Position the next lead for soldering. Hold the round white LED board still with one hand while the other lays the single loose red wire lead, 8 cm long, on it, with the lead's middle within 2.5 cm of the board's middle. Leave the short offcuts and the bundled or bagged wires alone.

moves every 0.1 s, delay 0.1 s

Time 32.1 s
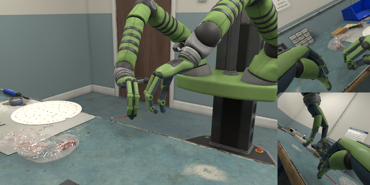C516 R493573448504572430509430429001t515532646i523547643m506548644e509494576 L514564434476597497574521563022t515478647i523441644m506440644e606482518

R433491528513516493500 L441501541509489512500
R433492529513515493500 L441502540509489512500
R434493530513515493500 L441503541509489512500
R435493531512515493500 L442504540509489513500
R437494532512515493500 L443506540509489513500
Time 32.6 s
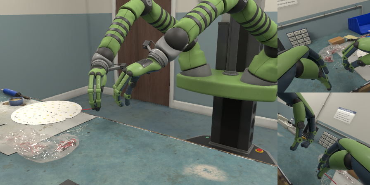C516 R464571460498584445485446417001t515532646i523547643m506548644e505490584 L488564450459591504560523577022t515478647i523441644m506440644e593489529

R438496533512516493500 L443508539509489513500
R439498533513515493500 L442510539509489512500
R443500532512515494500 L443512539509489512500
R447502531511513494500 L445515538508489512500
R457504527508510496500 L451518535508490511500
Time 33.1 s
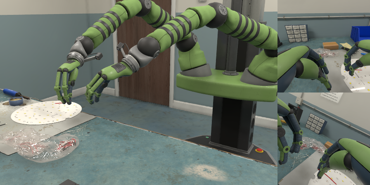C516 R437571474497592462463463415001t515532646i523547643m506548644e505491583 L462567466443582508542521588022t515478647i523441644m506440644e578505542

R466507523 L458522531507491510500
R477510516 L469524524505494508500
R486511511 L479525517503496506500
R494508505 L489521510
R499504502 L496516504501499502500
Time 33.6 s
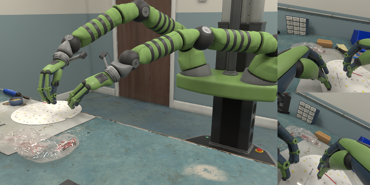C516 R422574483498595468454471416001t515532646i523547643m506548644e502497581 L444576478432573508530518594022t515478647i523441644m506440644e570528549

L500511502
R501499501m500500499 L501507500
L502506501
L502505500
hold
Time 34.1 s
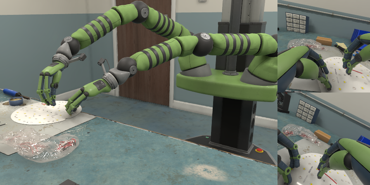C516 R422576484497595468454471416001t515532646i523547643m506549644e501498581 L442581479431572508529517594022t516478647i523441644m506440644e570533548

hold
Lt498500500
Lt497500500
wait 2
Lt496500500
Lm500500501
R502498500
Lt496500500
Lt496500500
Lt495500500
Lm500499500
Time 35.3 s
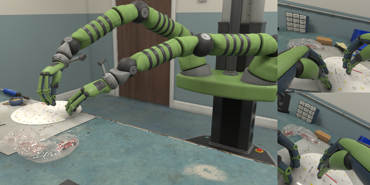C516 R422576483497595468454471416001t515532646i523547643m506549644e502498581 L442581479431572508529517594022t516477647i523441644m506440644e570533548

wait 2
R501502500 L503505499502500499500
R501504500499500499500 L503505499505500500500m500501500
R501507500e499507497 L503506498507500500500t495501500
R501508501 L503506498507500500500t495501499
R501508500500499499500
R501507500 Lt497501499
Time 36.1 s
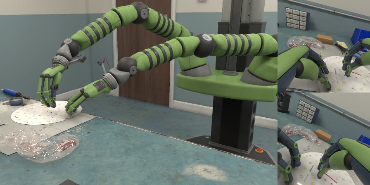C516 R422578483498595468454471416001t515532646i523547643m506549644e501499580 L442581479430570513528511595022t514478647i523441644m506440643e571534545

R500506501
R501504501499500499500 Lt499501500
hold
Lt500501500
hold
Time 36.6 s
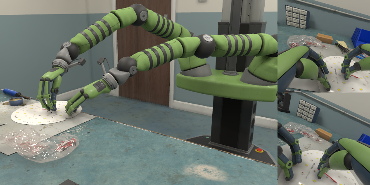C516 R422581484500594467454471416001t515532646i523547643m506549644e500502580 L442581479430570514528510595022t513478646i523441644m507440643e571534544

Lt501501500m499500501
hold
Lt501501500
R501499500t500502500i500499500m500499500 Lt501500500
Rt500499500i500499500m500499500
Ri500501500m500501500
Rt500498500i500502499m500502499
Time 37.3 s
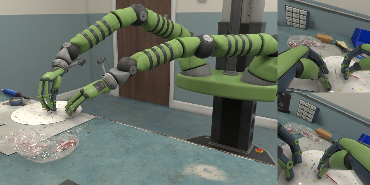C516 R422581483500594467454471416002t515531646i523548644m506549644e500502580 L442581479430570514529510595022t514478647i523441644m506441643e571534544

Rt500497501i500503500m500503500 Lt501500500
Rt500496500i500503500m500504500
Rt500493500i500509500m500507500
Rt500495500i500508500 Lm499499502
hold
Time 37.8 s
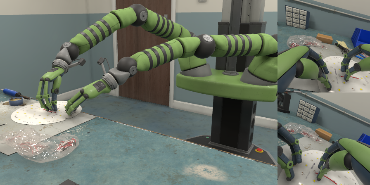C516 R422581483500594467454471416014t515526646i523554643m506555643e500502580 L442581479430570514529510595022t515478647i523441644m506441643e571534544

Rt500498500
Rt500498500
Lm499499502
Rm500501500
Rt500498500
R501495501
R501489501
R500480505500500501500
R499472509t500501500
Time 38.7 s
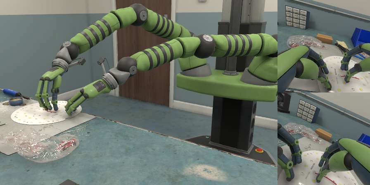C516 R422580484500594467454471416021t515523647i523558643m506559643e500501580 L442581479430570513529510595022t515478647i523441644m506441643e571534544

R497465518501502503500 L504502500
R495460526501503505500 L505496501
R493458533501504507500 L507486501m499498502
R492459538501504507500 L511476502501500499500
R493463539501504507500 L517465503498502497500m500500499e500460518
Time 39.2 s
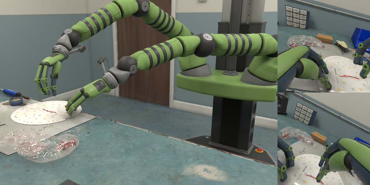C516 R419566491494594468453469417020t515523647i523558643m506559643e503489586 L442581479431571514529509595023t515478647i523441644m505440645e571532545

R493469536501503506500 L525460506496503494500m501501499
R495478527501502504500e506482515 L532460508494504491500m501501499
R497488516e504492506 L536463509493505490500m501501499
Re502499500 L536469509493505489500
L534474508494504490500
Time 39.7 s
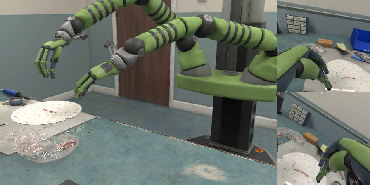C516 R415554504486594469452466419020t515523647i523558643m506559643e506478596 L452566481437577512533512594023t515478647i523441644m506440644e572511554

L526481507496503493500
L517489504
L508496501499501498500
hold
hold
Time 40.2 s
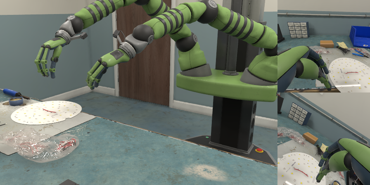C516 R415554505486594469452466419020t515523647i523558643m506559643e506478596 L462559484445583511538514591022t515478647i523441644m506441644e576499560

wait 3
L502498500
hold
hold
L502499500
hold
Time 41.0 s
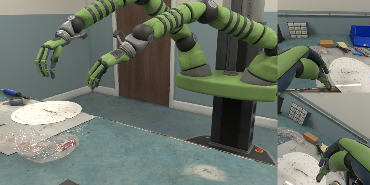C516 R415554505486594469452466419020t515523647i523558643m506559643e506478596 L462559483446583510538514591022t515478647i523441644m506441644e576499560

hold
hold
hold
hold
hold
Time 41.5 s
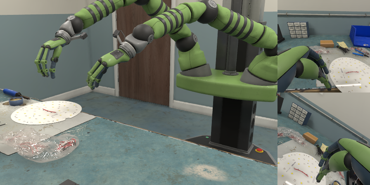C516 R415554505486594469452466419020t515523647i523558643m506559643e506478596 L462559483446583510538514591022t515478647i523441644m506441644e576499560

done
